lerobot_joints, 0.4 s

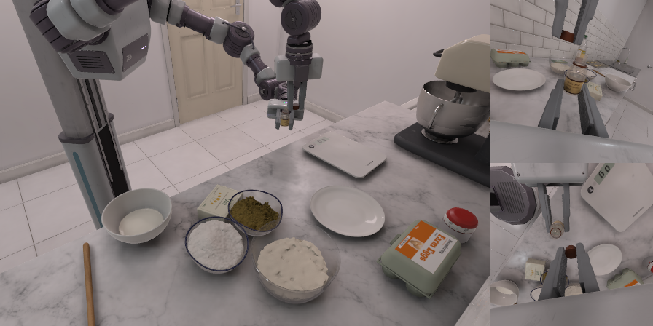R joints 117 12 -126 75 -66 30 -130, 612 -135 192, 5 0 -100, 98 20 5, 18. L joints 70 14 -117 57 37 44 -90, 587 -122 132, -3 -100 0, -100 3 0, 25. Torso joints 799. Camera 564 -879 542, -9 81 -58, 99 12 1
{"right_j1.pos": 116.6, "right_j2.pos": 12.2, "right_j3.pos": -126.4, "right_j4.pos": 74.7, "right_j5.pos": -65.6, "right_j6.pos": 30.0, "right_j7.pos": -130.0, "right_grip.pos": 17, "left_j1.pos": 70.4, "left_j2.pos": 14.4, "left_j3.pos": -117.4, "left_j4.pos": 57.4, "left_j5.pos": 37.3, "left_j6.pos": 43.9, "left_j7.pos": -90.1, "left_grip.pos": 24, "t1.pos": 799.0}

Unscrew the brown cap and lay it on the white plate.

{"right_j1.pos": 107.8, "right_j2.pos": 17.4, "right_j3.pos": -122.0, "right_j4.pos": 65.4, "right_j5.pos": -67.7, "right_j6.pos": 19.9, "right_j7.pos": -96.7, "right_grip.pos": 12, "left_j1.pos": 72.5, "left_j2.pos": 15.9, "left_j3.pos": -121.6, "left_j4.pos": 80.4, "left_j5.pos": 38.2, "left_j6.pos": 1.6, "left_j7.pos": -101.4, "left_grip.pos": 19, "t1.pos": 797.6}
